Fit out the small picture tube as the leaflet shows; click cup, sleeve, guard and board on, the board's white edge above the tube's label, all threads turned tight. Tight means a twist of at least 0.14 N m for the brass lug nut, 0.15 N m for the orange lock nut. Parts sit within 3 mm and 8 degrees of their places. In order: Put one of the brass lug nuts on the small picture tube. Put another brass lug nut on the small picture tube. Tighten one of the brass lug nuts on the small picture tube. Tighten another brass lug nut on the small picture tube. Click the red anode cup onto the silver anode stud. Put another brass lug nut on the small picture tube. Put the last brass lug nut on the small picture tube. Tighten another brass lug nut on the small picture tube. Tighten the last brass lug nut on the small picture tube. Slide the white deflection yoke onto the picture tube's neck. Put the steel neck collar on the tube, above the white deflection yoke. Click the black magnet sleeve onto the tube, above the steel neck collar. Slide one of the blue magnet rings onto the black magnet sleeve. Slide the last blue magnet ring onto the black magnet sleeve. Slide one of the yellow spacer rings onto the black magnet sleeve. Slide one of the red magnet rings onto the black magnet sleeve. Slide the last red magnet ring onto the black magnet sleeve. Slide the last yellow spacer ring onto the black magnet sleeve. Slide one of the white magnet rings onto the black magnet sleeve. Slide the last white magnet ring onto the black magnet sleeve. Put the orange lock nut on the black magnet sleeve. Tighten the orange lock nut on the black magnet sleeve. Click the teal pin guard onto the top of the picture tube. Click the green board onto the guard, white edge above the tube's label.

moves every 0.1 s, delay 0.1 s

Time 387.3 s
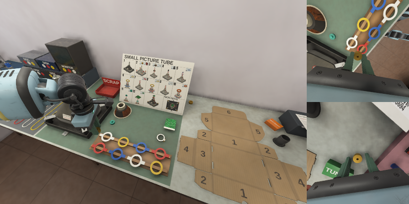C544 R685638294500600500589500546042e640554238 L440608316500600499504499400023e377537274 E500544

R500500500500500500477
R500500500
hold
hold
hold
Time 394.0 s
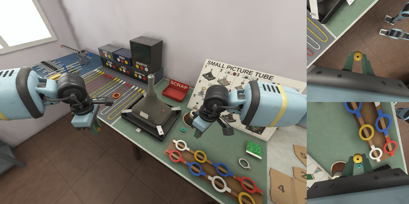C544 R548620318500600500423500436025e614549279 L440608316500600499504499400023e377537274 E500544

R480495504500497500500 L507501515500495500500
R459489507500493500500 L515503530500491500500
R446486510500491500500 L520505541500488500500
R441486511500490500500 L522506547501486500500
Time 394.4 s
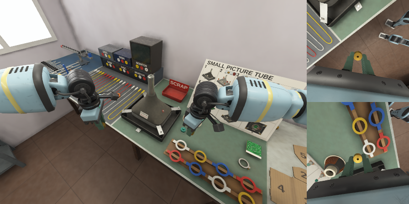C544 R537617320500600500428500431025e607549284 L445609325500600499513499401023e381538278 E500544

R437488511500490500500 L524505549501485500500
R439493510500491501500e446497520 L524505548501484500500
R451502509501492501500 L524505548501485500500
R466509507501494501500 L523505546501486500500
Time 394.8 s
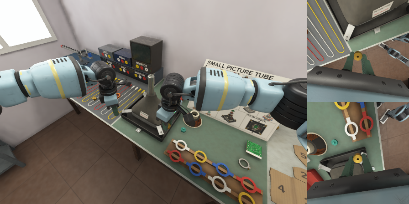C544 R510613324500600500439500421025e584548294 L455611345500600499535499407023e399541290 E500544

R482508503500496500500 L518508536501488501500
R495503501500499500500 L512511524501491501500
L505508512501495500500
hold
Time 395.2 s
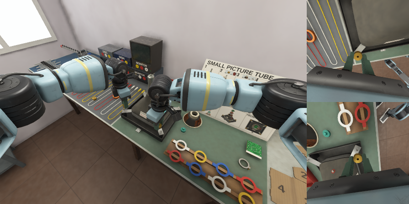C544 R504616326500600500442500418025e574549296 L462615359500600499550499413023e418546296 E500544

L499500501
hold
hold
hold
hold
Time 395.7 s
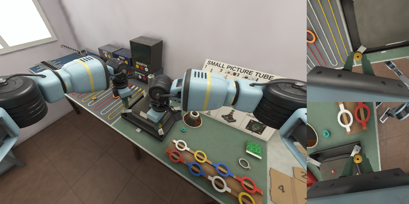C544 R504616326500600500442500418025e575550296 L462615360500600500550500414023e419547296 E500544

R500500499
hold
hold
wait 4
R505507496 L493505496
